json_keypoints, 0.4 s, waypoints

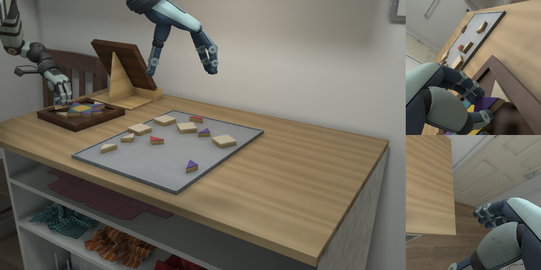R 480 -250 337, 0 0 -100, 100 0 0, 81, tips 13 -10 103, 18 89 104, 3 90 105, -11 90 102. L 255 512 62, 13 -19 -97, -57 79 -23, 17, tips 13 -25 104, 20 -54 105, 5 -55 105, -8 -35 50. Base. Camera 318 -913 499, 27 88 -38, 96 -29 0
{"right": {"points": [480.3, -250.0, 457.3, 429.8, -250.0, 337.4, 530.4, -250.1, 337.2], "thumb": [12.5, -10.3, 103.3], "index": [17.8, 89.0, 104.3], "middle": [3.3, 89.6, 105.3], "ring": [-10.6, 89.9, 102.2]}, "left": {"points": [239.7, 534.0, 178.8, 244.6, 526.4, 57.7, 265.8, 496.8, 66.2], "thumb": [12.6, -24.6, 104.1], "index": [19.7, -54.3, 104.9], "middle": [5.0, -54.9, 105.2], "ring": [-8.2, -34.9, 49.8]}, "base": [0.0, 0.0, 0.000]}

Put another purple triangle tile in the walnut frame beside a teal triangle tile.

{"right": {"points": [480.1, -249.8, 457.4, 429.7, -249.9, 337.4, 530.3, -249.9, 337.3]}, "left": {"points": [238.8, 532.5, 172.2, 247.7, 520.1, 52.6, 260.5, 502.2, 57.5], "thumb": [12.8, -29.1, 102.7], "index": [19.2, -51.7, 104.3], "middle": [5.0, -52.1, 104.3], "ring": [-8.2, -34.9, 49.7]}, "base": [0.1, -0.1, 0.000]}
